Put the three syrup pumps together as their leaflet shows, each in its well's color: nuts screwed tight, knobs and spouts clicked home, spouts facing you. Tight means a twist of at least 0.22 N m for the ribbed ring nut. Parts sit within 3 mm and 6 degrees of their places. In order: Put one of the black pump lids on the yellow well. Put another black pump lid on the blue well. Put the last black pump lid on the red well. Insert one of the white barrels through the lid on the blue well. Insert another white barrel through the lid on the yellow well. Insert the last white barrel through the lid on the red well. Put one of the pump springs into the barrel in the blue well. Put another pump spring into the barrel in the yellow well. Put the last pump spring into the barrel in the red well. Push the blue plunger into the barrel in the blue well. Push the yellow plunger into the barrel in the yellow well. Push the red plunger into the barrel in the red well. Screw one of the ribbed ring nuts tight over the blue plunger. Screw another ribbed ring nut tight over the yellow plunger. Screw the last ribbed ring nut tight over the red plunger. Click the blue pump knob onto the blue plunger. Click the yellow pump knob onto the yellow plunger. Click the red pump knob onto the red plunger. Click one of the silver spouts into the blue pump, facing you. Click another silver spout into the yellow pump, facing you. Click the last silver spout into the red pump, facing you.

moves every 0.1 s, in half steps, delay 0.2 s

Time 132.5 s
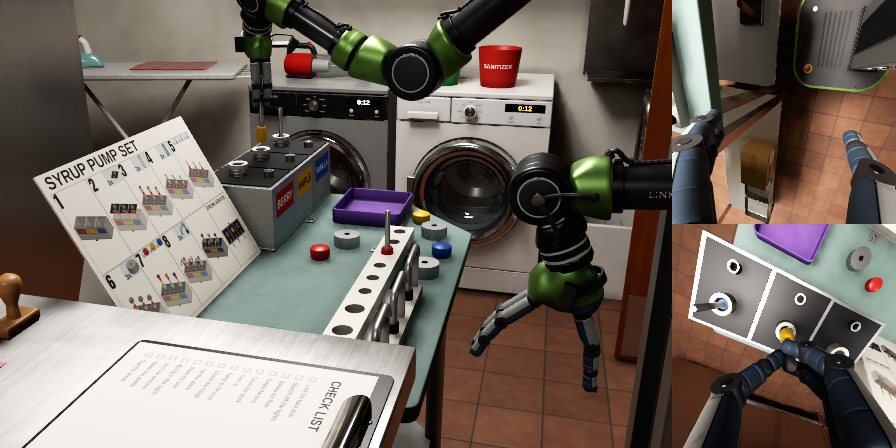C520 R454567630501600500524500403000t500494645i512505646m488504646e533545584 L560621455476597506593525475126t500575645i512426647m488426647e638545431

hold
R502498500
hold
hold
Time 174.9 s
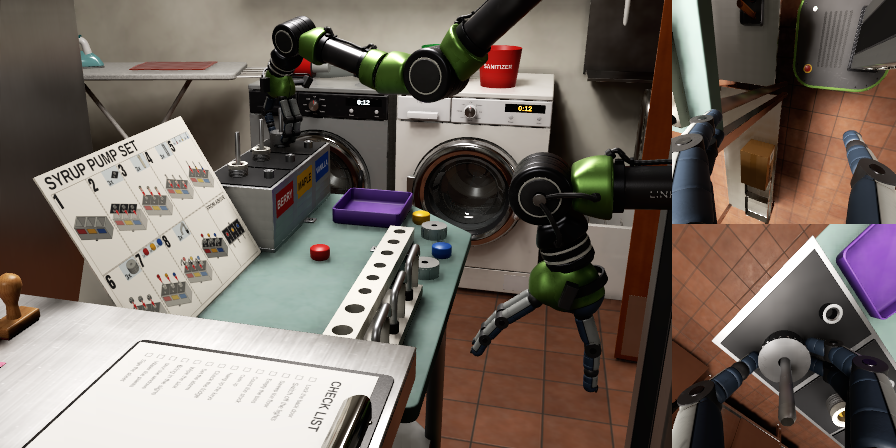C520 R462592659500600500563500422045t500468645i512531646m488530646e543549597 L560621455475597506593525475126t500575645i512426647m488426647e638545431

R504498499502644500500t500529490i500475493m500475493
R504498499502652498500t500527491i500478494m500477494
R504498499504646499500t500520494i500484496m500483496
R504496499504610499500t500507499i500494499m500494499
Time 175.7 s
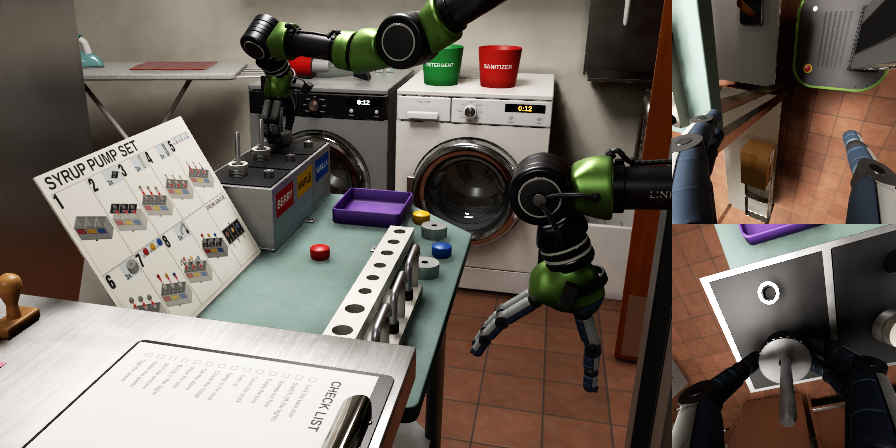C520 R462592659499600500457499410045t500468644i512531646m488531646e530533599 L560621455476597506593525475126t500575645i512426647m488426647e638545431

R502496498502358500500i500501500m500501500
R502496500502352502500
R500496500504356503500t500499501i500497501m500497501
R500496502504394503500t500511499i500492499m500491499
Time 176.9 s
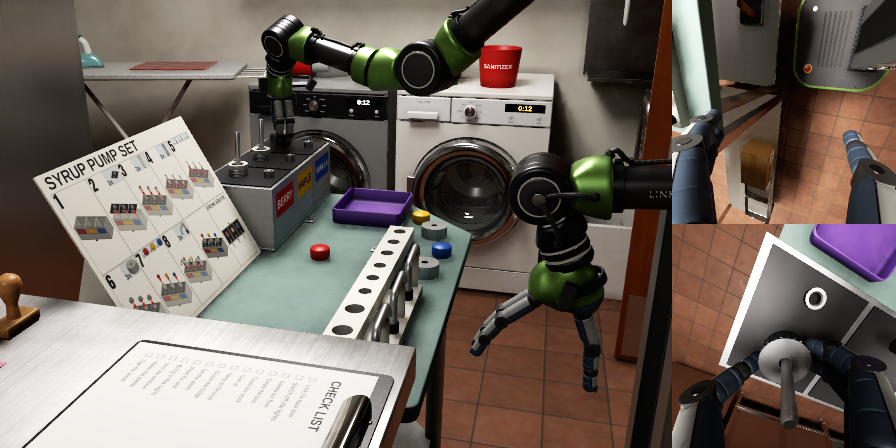C520 R462593659500600498519498402042t500470644i512530646m488529646e538544597 L560621455476597506593525475126t500575645i512426647m488426647e638545431

R506498499504564499500t500518496i500485497m500485497
Rt500517496i500486497m500486497
Rt500516496
Ri500487497m500486497
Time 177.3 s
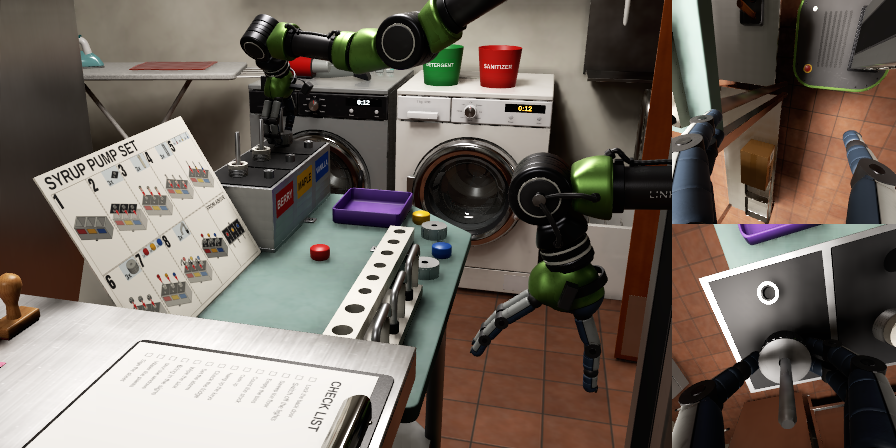C520 R462593659499600500456500410043t500469644i512530646m488529646e530533599 L560621455476597506593525475126t500575645i512426647m488426647e638545431

R504498499t500515496m500487497
Rt500511498i500491498m500490498
Rt500504500i500497500m500497500
R504496499500492498500t500499500i500501500m500501500
R502498498500454500500t500498500i500502500m500502500
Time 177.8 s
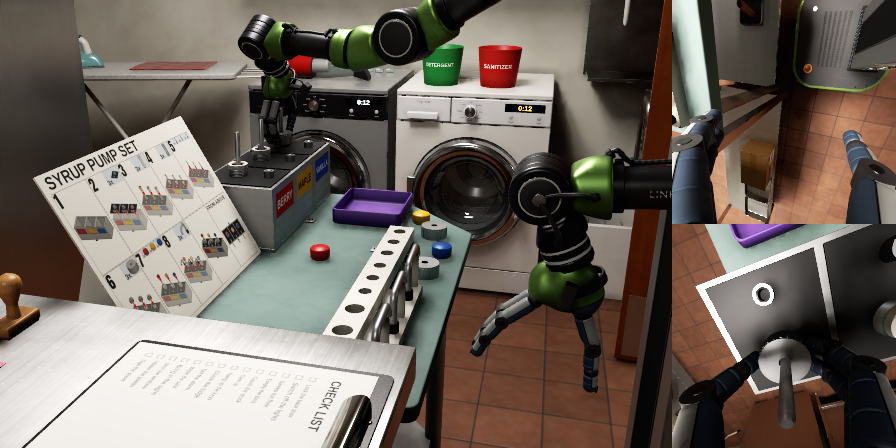C520 R462592659499600500452500412044t500469645i512530646m488530646e529532600 L560621455476597506594525475126t500575645i512426647m488426647e638545431

R502498498500410500500t500497500i500503500m500503500
R500498500500374500500
R502496500502358500500
R502496500502352500500
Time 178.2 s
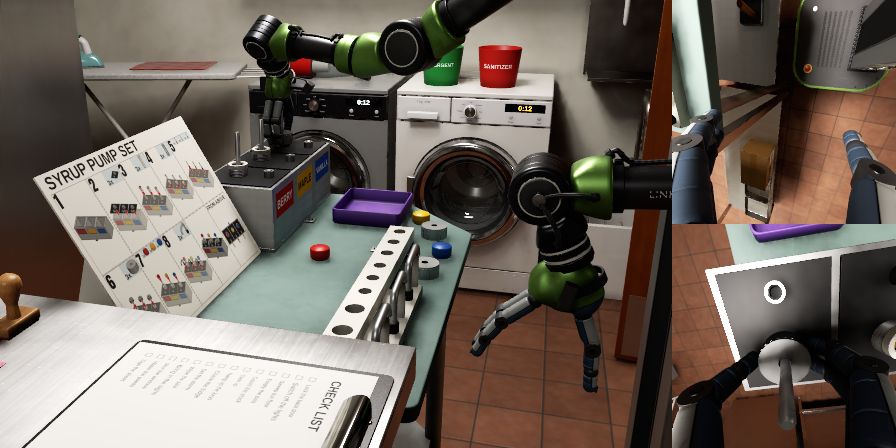C520 R463593659500600499477499403050t500466645i512533646m488533647e532536598 L560621455476597506593525475126t500575645i512426647m488426647e638545431

R500496500504356503500t500504500i500496500m500496500
R500496502504394503500t500505499m500495499
R500498502504444503500t500521494i500484496m500484496
R502498500502518500500t500534487i500474492m500474492
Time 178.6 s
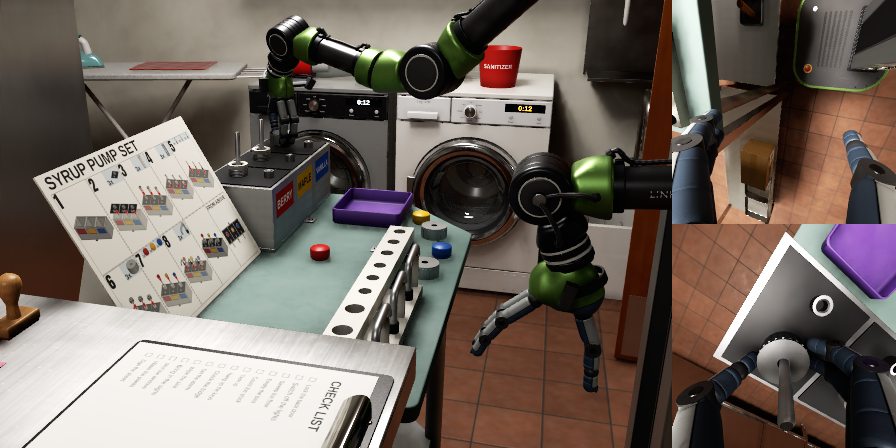C520 R462592659501600499551499414048t500466645i512532646m488532647e541547596 L560621455475597506593525475126t500575645i512426647m488426647e638545431

R504498499500580500500t500531488i500476492
R504498499500622500500t500529490i500476493
R504498499502642500500t500526491i500479494m500478494
R504498499502650500500t500524493i500481495m500480495
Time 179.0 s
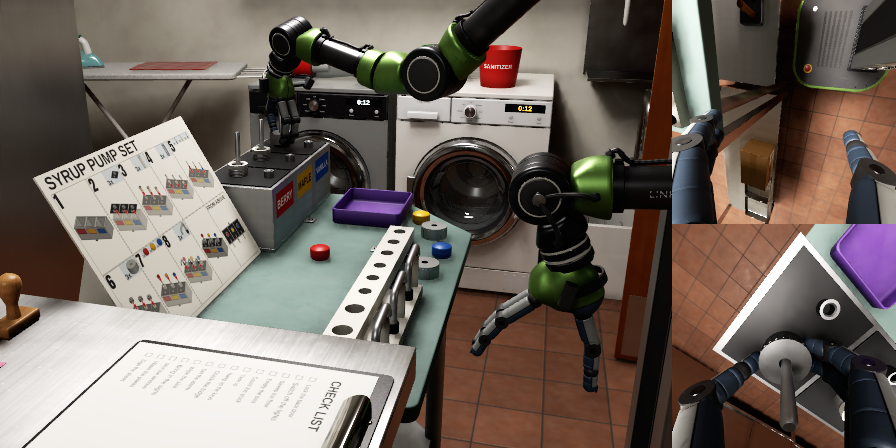C520 R462593659500600499545499411042t500470644i512529646m488529646e542548596 L560621455476597506594525475126t500575645i512426647m488426647e638545431

R504496499502646498500t500517496i500486497m500486497
R504496499504610499500t500506499i500495499m500495499
R504494499505558497500t500499500i500501500m500501500
R502496498502484498500t500498500i500502500m500502500
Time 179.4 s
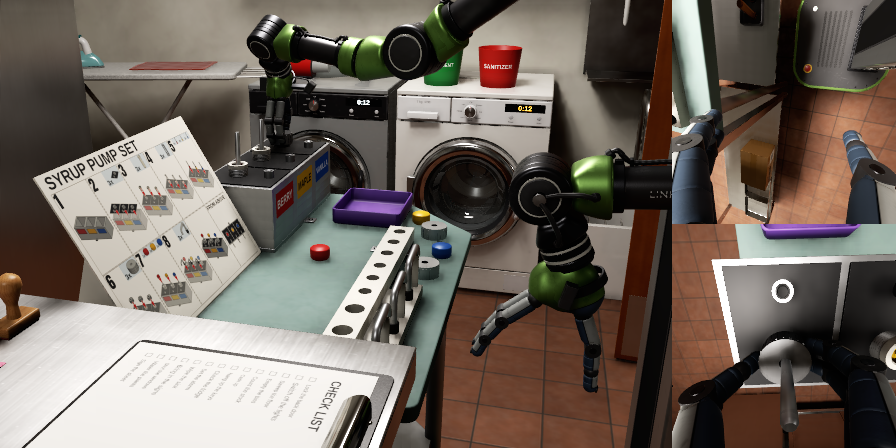C520 R462593659499600499470498405043t500469644i512530646m488530646e533538598 L560621455475597506593525475126t500575645i512426647m488426647e638545431

R502496498500420500500t500497500i500503500m500502500
R502496498500378500500i500502500m500502500
R502496500500358500500
R502496500502352500500
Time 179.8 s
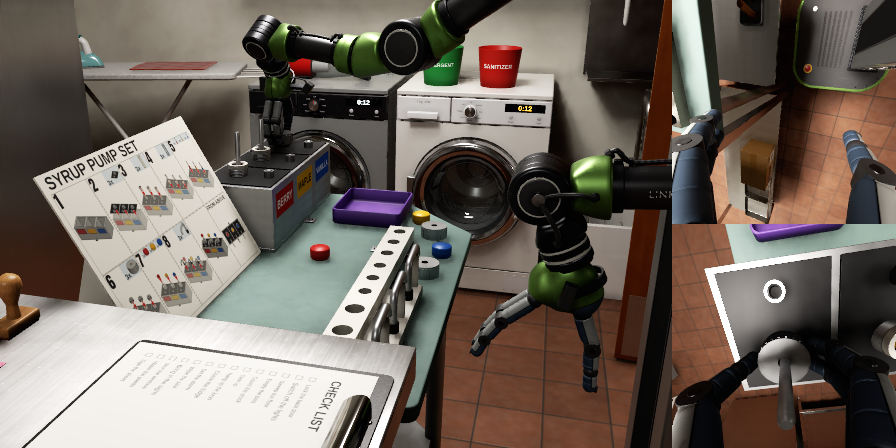C520 R462593659500600499477499403049t500466644i512532646m488532646e532536598 L560621455476597506594525475126t500575645i512426647m488426647e638545431

R500496500504356503500t500503501i500496500m500497500
R500498502504394503500t500511499i500492499m500491499
R500498502504444503500t500528492i500479495m500479495
R502498500502518500500t500537483i500471490m500471490
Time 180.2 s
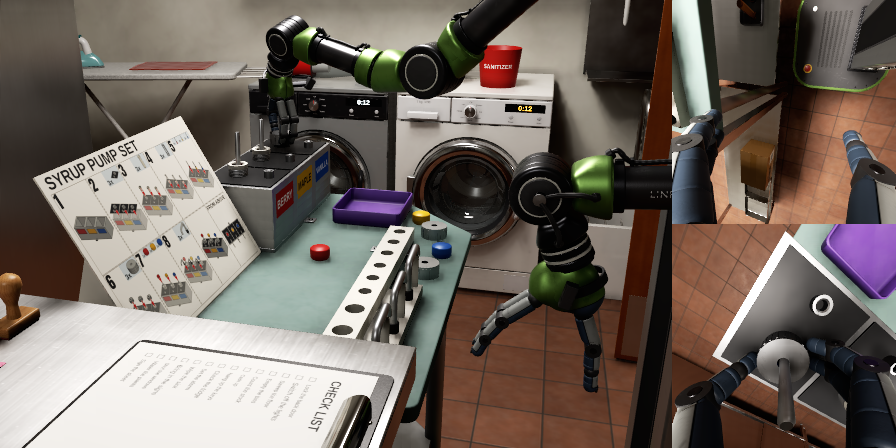C520 R462593659501600499551499414048t500466645i512531646m488532646e541547596 L560621455475597506593525475126t500575645i512426647m488426647e638545431

R504498499500580500500t500532487i500474492m500474492
R504498499500622500500t500529490m500475493
R504498499502642500500t500526492i500477494m500477494
R504498499504650501500t500523493i500479495m500479495
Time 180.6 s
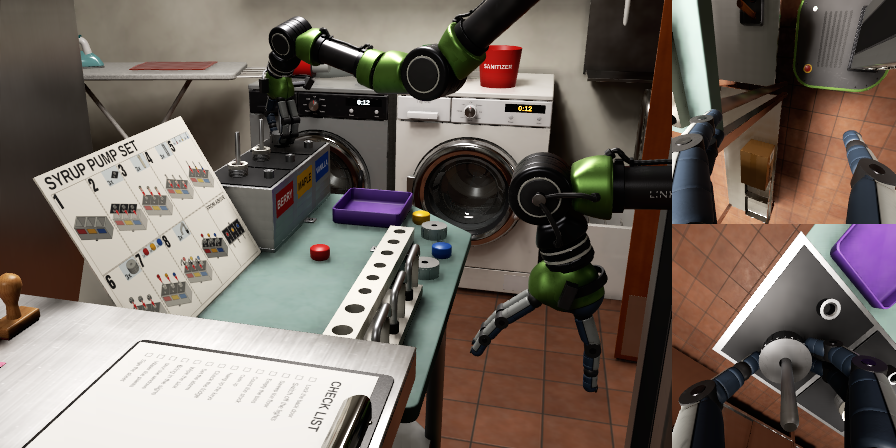C520 R462593659501600499545499411042t500470644i512530646m488530646e542548596 L560621455476597506594525475126t500575645i512426647m488426647e638545431

R506498499504646499500t500517496i500485497m500485497
R506496499504610499500t500506499i500495499m500495499
R504496499502558498500t500499500i500501500m500501500
R504496499502484498500t500499500i500502500m500502500
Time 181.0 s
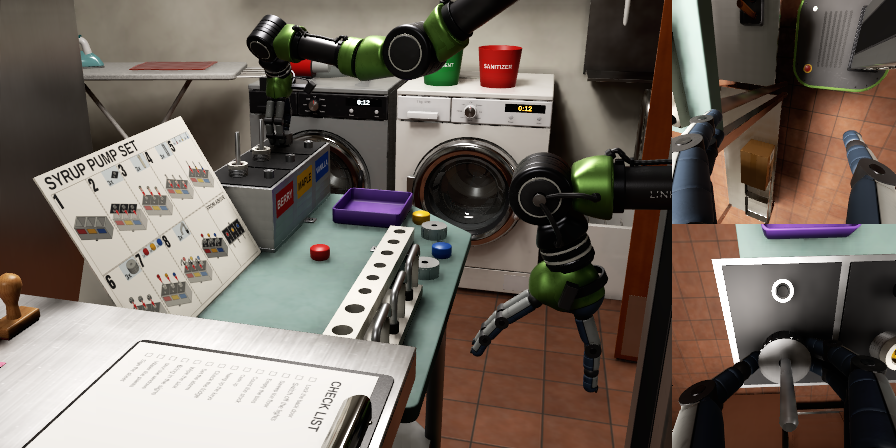C520 R462593659499600499471498404043t500469645i512530646m488530646e533538598 L560621455475597506593525475126t500575645i512426647m488426647e638545431

R502496498500422498500t500498500i500503500m500503500
R502496498500378500500
R502496500502358500500
R502496500502352502500
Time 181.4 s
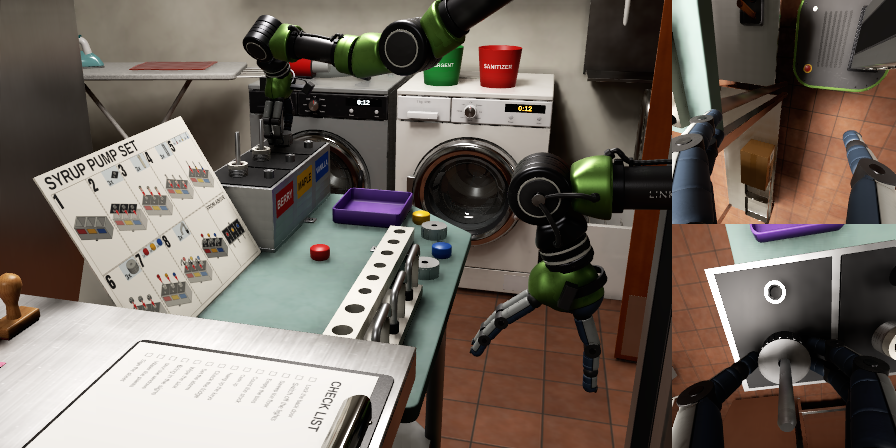C520 R463593659500600499477499403049t500466645i512533646m488532646e532536598 L560621455476597506593525475126t500575645i512426647m488426647e638545431

R500496500504356503500t500499500i500496500m500496500
R500496502504394503500t500505500
R500498502504444503500t500521495i500485497m500484497
R502500500502518500500t500537485i500473491m500473491
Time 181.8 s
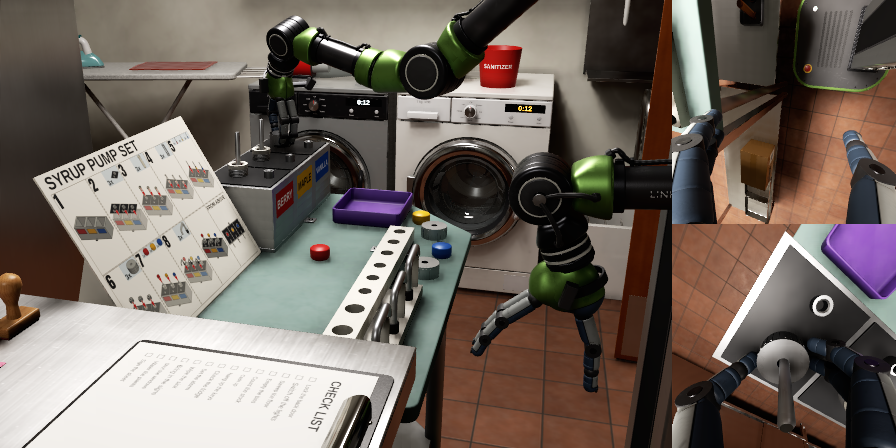C520 R462593659501600499551498414049t500465645i512532646m488532646e541547596 L560621455475597506593525475126t500575645i512426647m488426647e638545431

R504500499500580500500t500539482i500469489m500468488
R504498499500622500500t500533486i500473491m500472490
R504498499502644500500t500528490i500477494m500476493
R505498497502652498500t500525492i500480495m500479494
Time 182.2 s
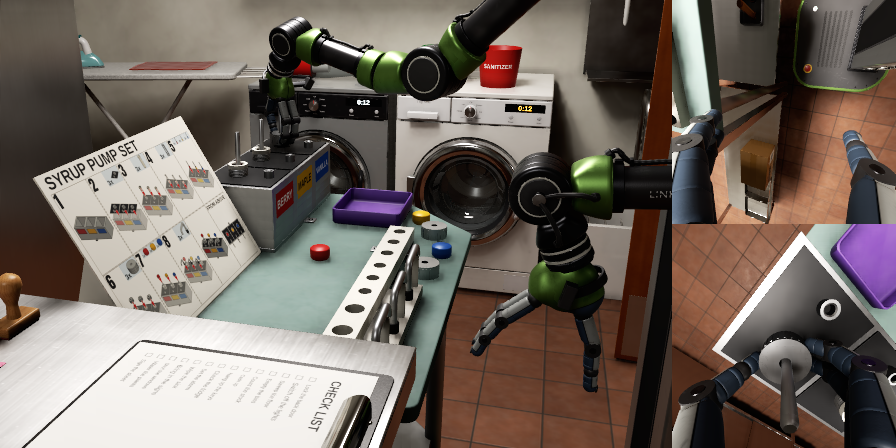C520 R462593659500600499545499411042t500470644i512530646m488530646e542548596 L560621455476597506594525475126t500575645i512426647m488426647e638545431

R504498499504646499500t500518495i500485497m500485496
R504496499504608499500t500506499i500495499m500494499
R504496499504558499500t500499500i500501500m500501500
R504496499502484498500t500498500i500502500m500502500
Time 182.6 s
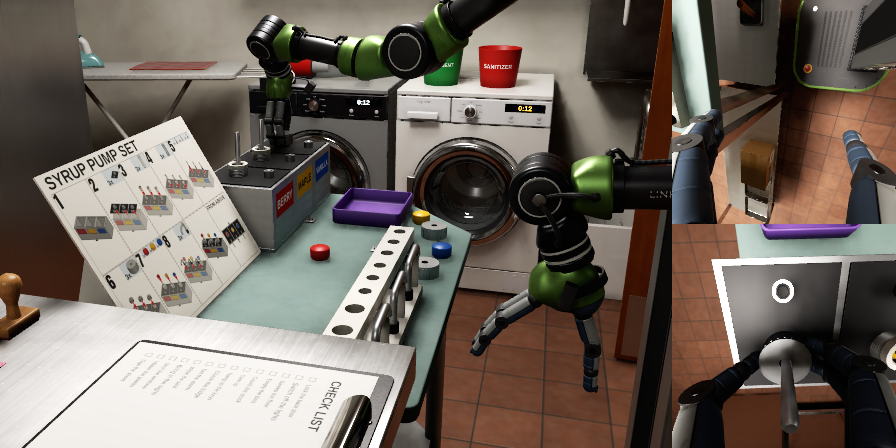C520 R462593659499600498471498404043t500469644i512530646m488530646e533538598 L560621455475597506593525475126t500575645i512426647m488426647e638545431

R502496498500422498500t500498500i500502500m500502500
R502496498500378500500
R502496500502358500500i500501500m500501500
R502496500502352502500
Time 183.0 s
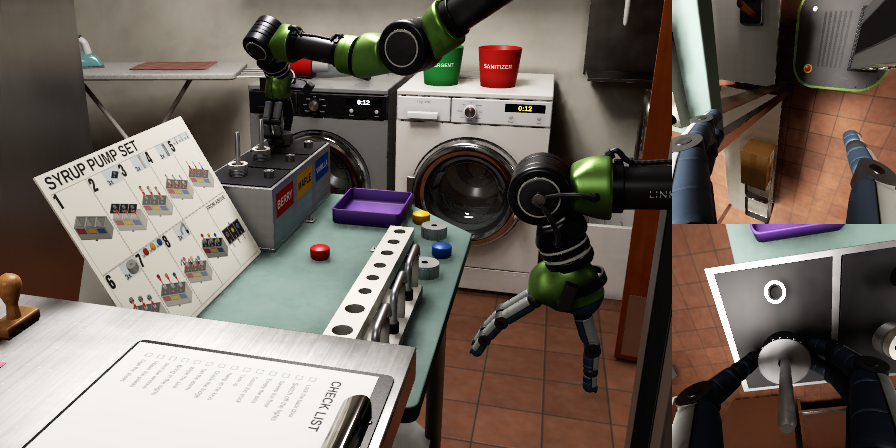C520 R462593659500600499477499403049t500466644i512532646m488532646e532536598 L560621455476597506593525475126t500575645i512426647m488426647e638545431

R500496500504358503500t500499501i500497500m500497500
R500496502504394503500t500511499i500492499m500492499
R500498502504444503500t500528492i500479495m500479495
R502500500502518500500t500542480i500468488m500468488
